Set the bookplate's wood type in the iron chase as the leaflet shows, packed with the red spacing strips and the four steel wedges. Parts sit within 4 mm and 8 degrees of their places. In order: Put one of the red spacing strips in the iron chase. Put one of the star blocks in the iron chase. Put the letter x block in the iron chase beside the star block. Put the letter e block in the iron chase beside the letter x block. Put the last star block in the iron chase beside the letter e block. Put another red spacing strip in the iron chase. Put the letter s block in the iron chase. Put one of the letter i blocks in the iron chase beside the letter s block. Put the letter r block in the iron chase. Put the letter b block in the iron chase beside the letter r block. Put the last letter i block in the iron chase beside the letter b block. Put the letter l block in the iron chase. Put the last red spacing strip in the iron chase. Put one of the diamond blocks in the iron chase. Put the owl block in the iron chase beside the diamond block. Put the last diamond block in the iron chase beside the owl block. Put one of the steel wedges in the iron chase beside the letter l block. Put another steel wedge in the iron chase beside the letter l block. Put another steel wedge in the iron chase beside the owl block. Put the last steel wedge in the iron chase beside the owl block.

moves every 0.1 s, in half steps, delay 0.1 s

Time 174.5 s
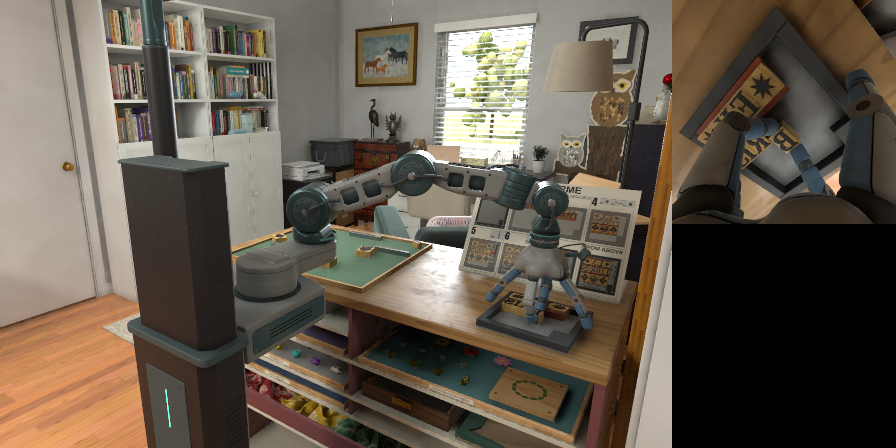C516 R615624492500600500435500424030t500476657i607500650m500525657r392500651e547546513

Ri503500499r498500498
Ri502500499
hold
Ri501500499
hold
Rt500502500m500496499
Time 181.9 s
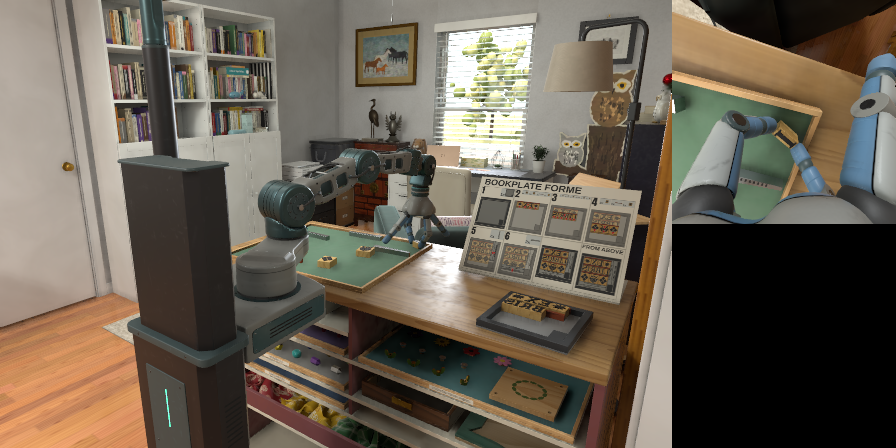C516 R570623629497600498543500410032t500474658i624500638m500526658r376500639e518552583

Rt500502499m500496498
Rt500504497i497500503m500492496r503500502
Ri494500505r506500505
Rt500507498i493500506m500491497r507500506
Ri493500505r507500505
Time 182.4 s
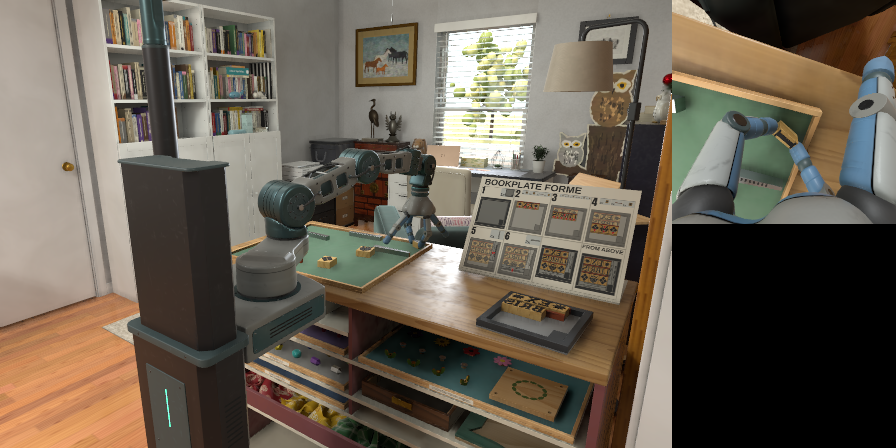C516 R570623629497600498543500410030t500475657i620500642m500524657r380500642e518552583

Rt500506498i493500505r507500505
Ri493500505r507500505
R500496500t500505498i493500505r507500505
R500478500i493500505m500490496r507500504
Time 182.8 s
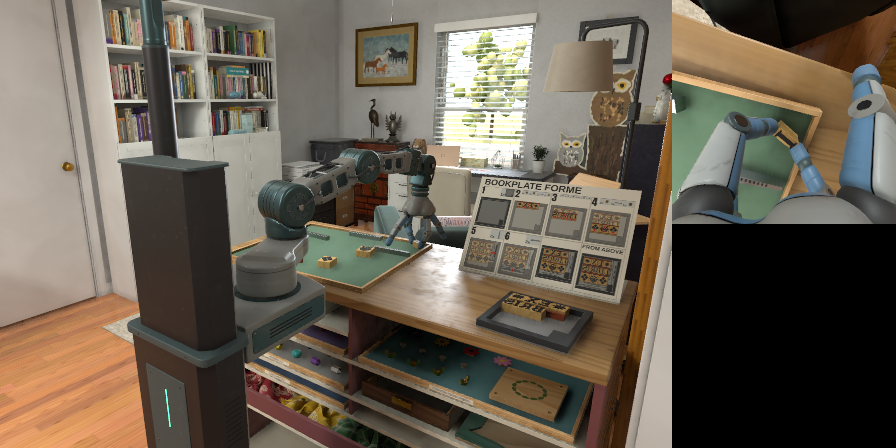C516 R570623629497600498543500410030t500476657i611500649m500525658r390500649e518552583

R500456498500498500500
R505434488500492500500i498500501r504500502
R509426472500486500500
R519444449500472500500e496454472
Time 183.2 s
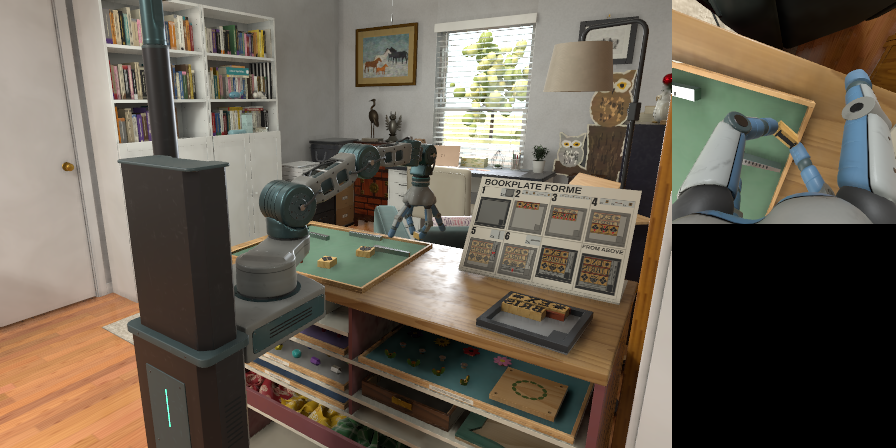C516 R570613628497600498546500411030t500476658i606500652m500525658r395500652e518548582

R526472425500456500500i499500501e496456466
R536490398500440500500e498458456
R543496376500428500500
R545498362498420500500i501500499
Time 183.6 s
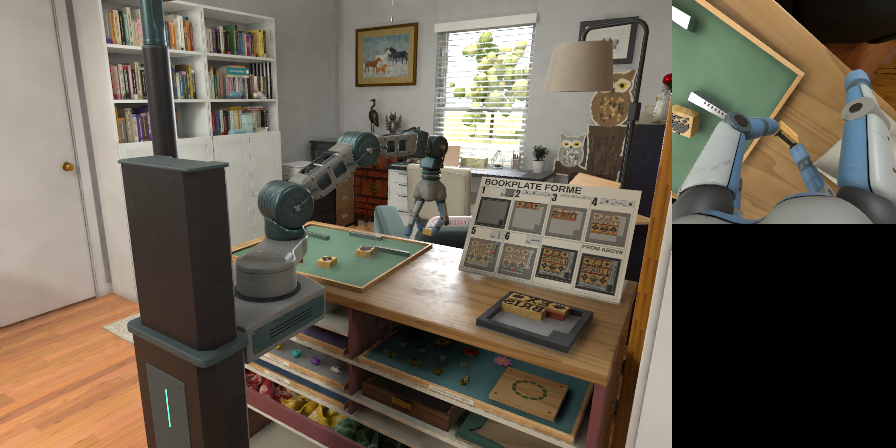C516 R577607610498600498575500433030t500476658i606500652m500525658r396500652e517539574

R548500358498418500500i503500498
R548500360498418500500
R548500360498418500500i499500500
R548500360498416500500
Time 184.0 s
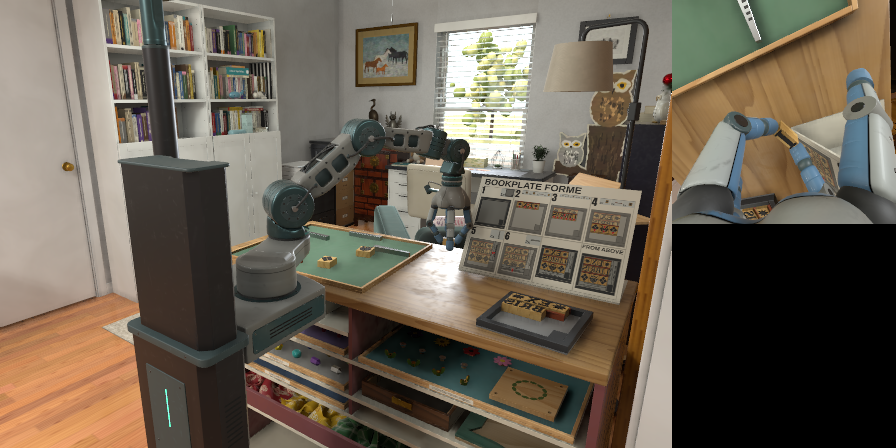C516 R587607580500600498599500488030t500476658i608500651m500525658r396500652e519530560

R550500360498416500500
R550500360498420500500i498500501e531498440
R548500358498424500500
R546500360498432500500
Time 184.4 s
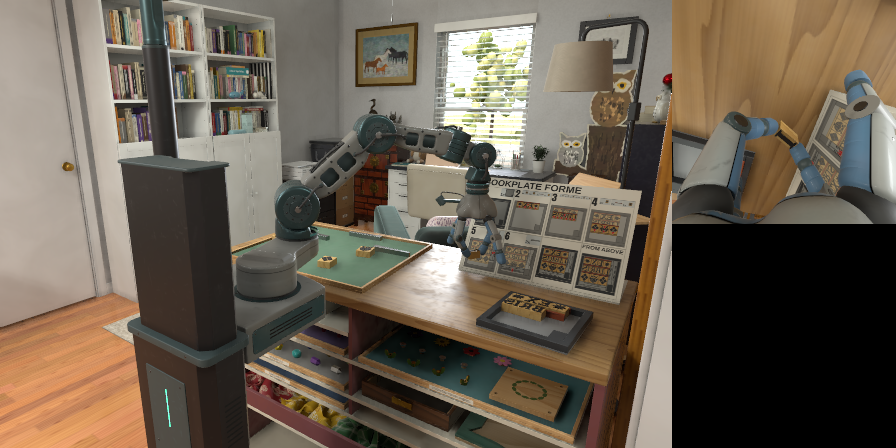C516 R598607551502600498589500546030t500476658i605500652m500525658r396500652e525527547

R548500360500446500500
R550502360500464500500
R550506360500478500500
R547516364498488500500
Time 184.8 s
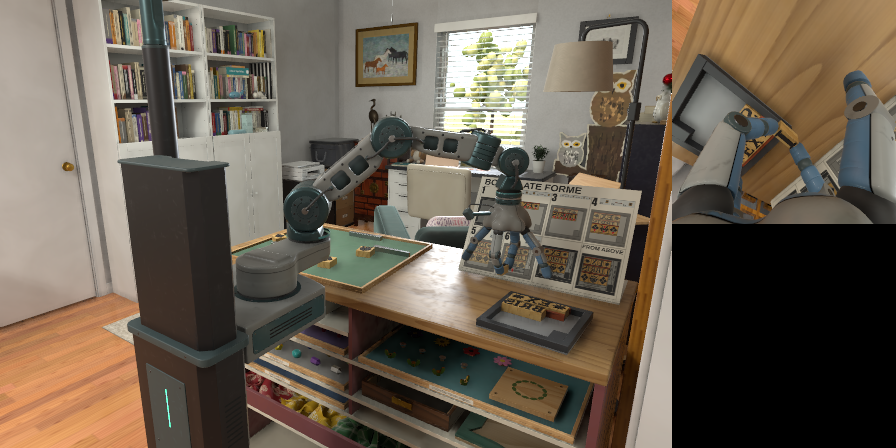C516 R608607521502600498567500574030t500476658i605500652m500525658r396500652e535528531

R545524368
R538532388
R531534410500502498500
R521528441e524532463
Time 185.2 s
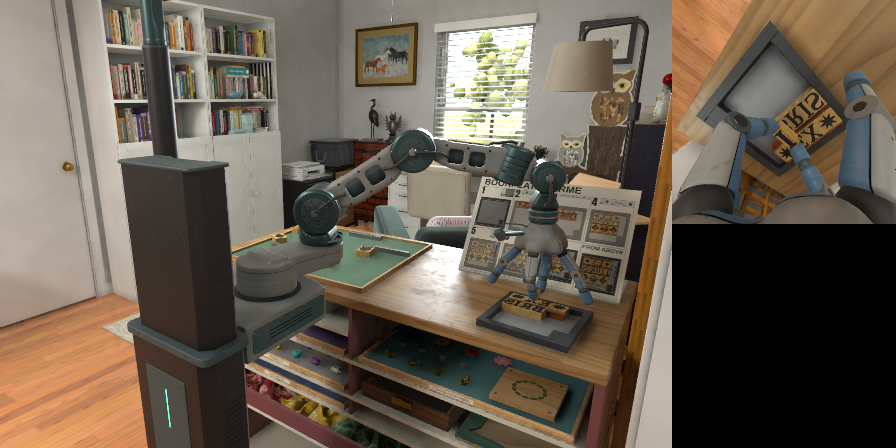C516 R617613495502600498565500576030t500476658i604500652m500525658r396500652e546534516

R514518465
R505510484
hold
hold
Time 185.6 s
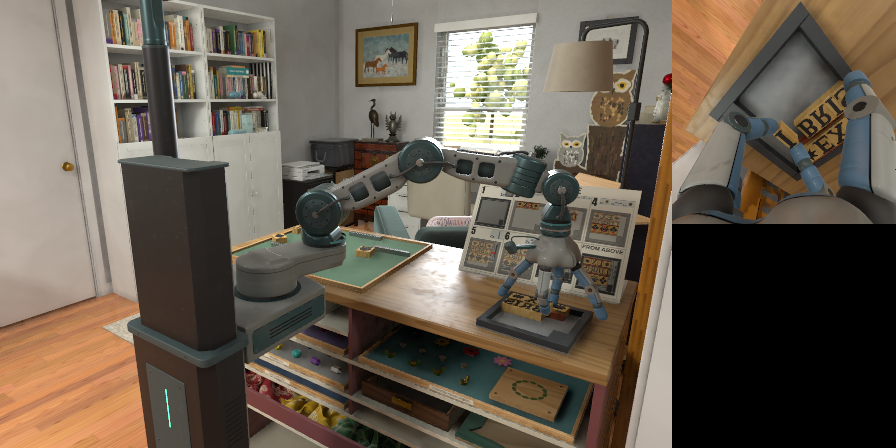C516 R620617488502600498565500576030t500476658i604500652m500525658r396500652e550539510

hold
hold
hold
R500514500
R498528500500502500500t500504499i501500499m500491496r498500499
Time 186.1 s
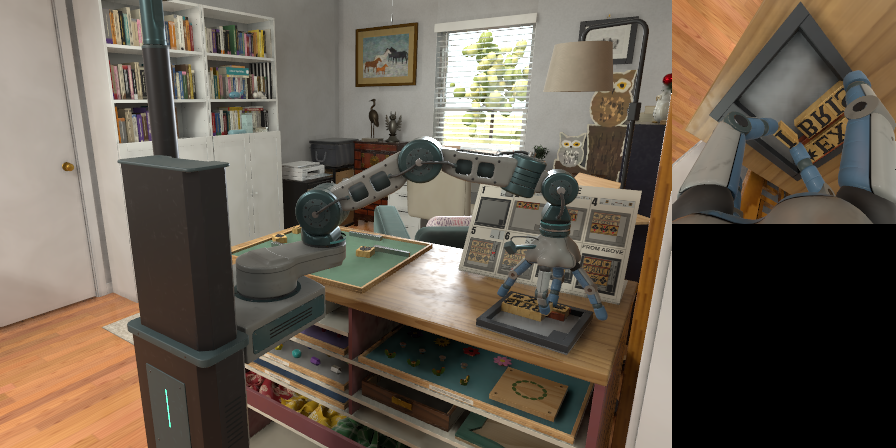C516 R620616488503600498565500576030t500476658i604500652m500525658r396500652e550539510

R498532500i503500499
R498526500i503500498r497500498
R496518502i503500498m500492497r497500498
R496508504i502500498m500493497r497500498
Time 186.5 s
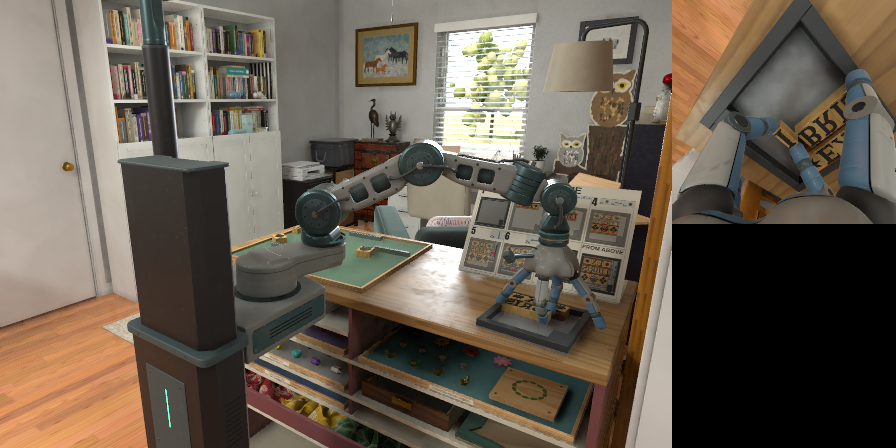C516 R619622488502600498566500575030t500475658i607500651m500524658r394500651e550540510

R498504504i502500499r497500499
Ri502500499r498500499
hold
Rr499500499
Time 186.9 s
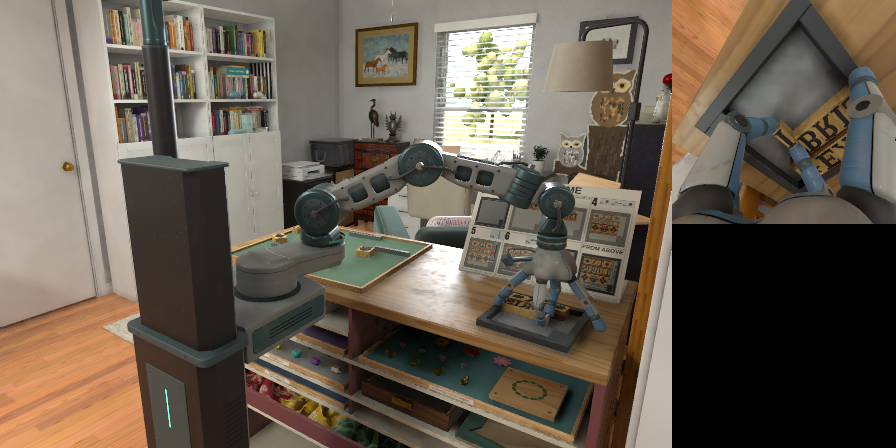C516 R619624489502600498566500575030t500475658i610500649m500524658r390500649e550541510

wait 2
Rt500502499m500497499
Rt500499500m500499500r501500501
Rt500498500m500502500
Rt500496500m500504500
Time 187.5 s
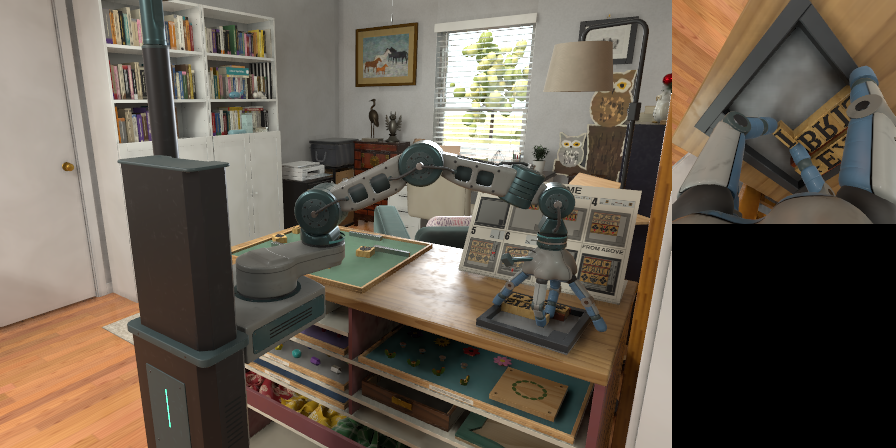C516 R619624489502600498566500575032t500474658i610500649m500525658r389500649e550541510

Rt500495499i504500497m500506499r496500497
Ri506500496r491500493
Rt500499500i512500491m500502500r489500492
Rr491500493
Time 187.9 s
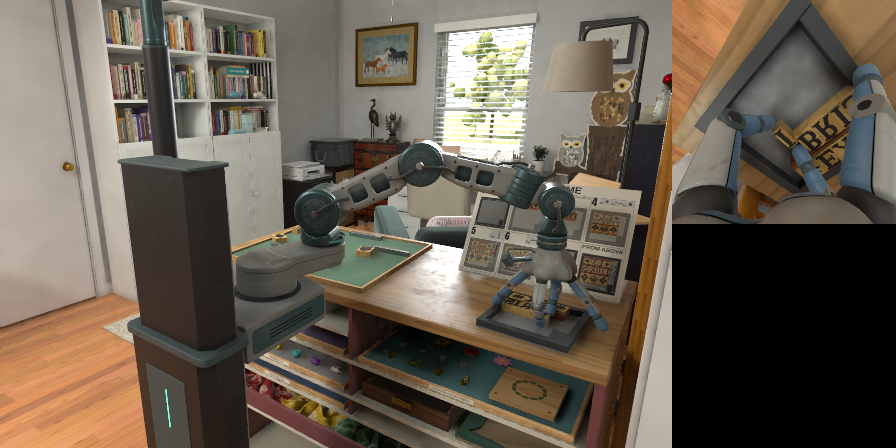C516 R619624489502600498566500575042t500469658i615500646m500530657r384500645e550541510

R500498498510498493500t500501500i507500494r494500495
R498494496529498482500
R498490496539498474500
R500488502535500474500r499500499
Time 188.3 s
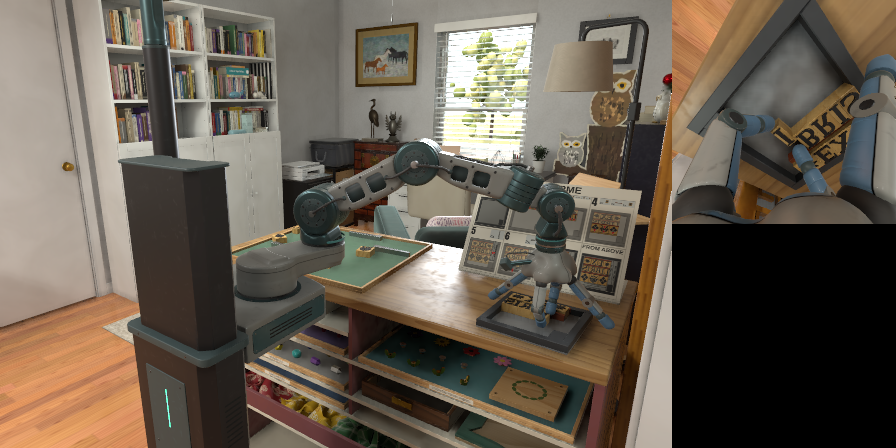C516 R619623489511599510565485575041t500470658i623500639m500530658r377500639e548539506

R507492512527500481500
R509496517517500489500
R511498513
R511498515
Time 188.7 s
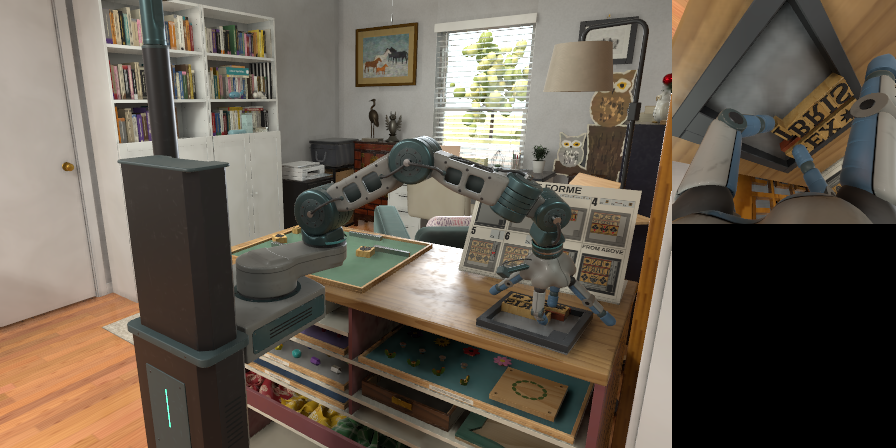C516 R621621491522594525562467571041t500470658i623500639m500530658r377500639e544537498

R511500515
R508502508
hold
hold
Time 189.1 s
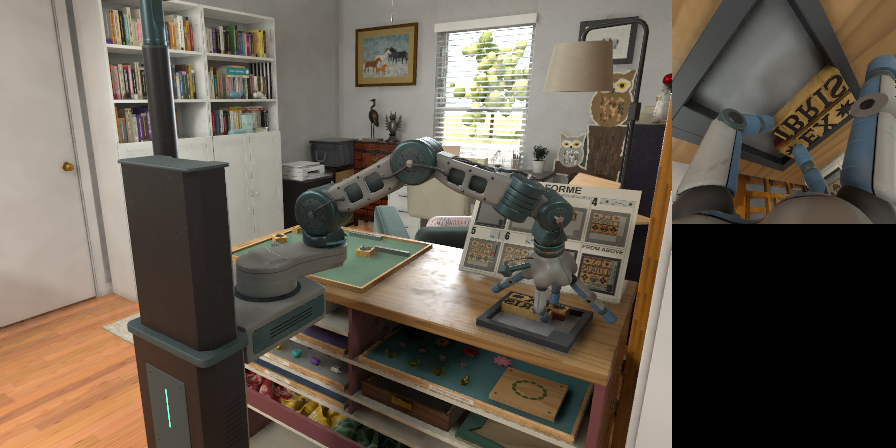C516 R623621494522594526562466571041t500470658i623500639m500530658r376500639e546538498

R498498498
R494492494
R494476494
R496460500
R493444510498498502500
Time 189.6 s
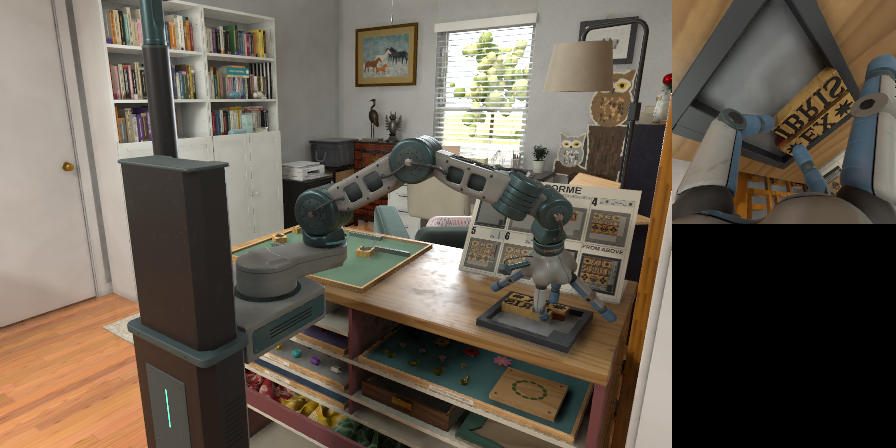C516 R622619493522594526562466571041t500470658i623500639m500530658r376500639e545536498

R485440521496498506500t500498500m500502500
R468452540491498510500
R453474560489498511500
R436490581487496515500
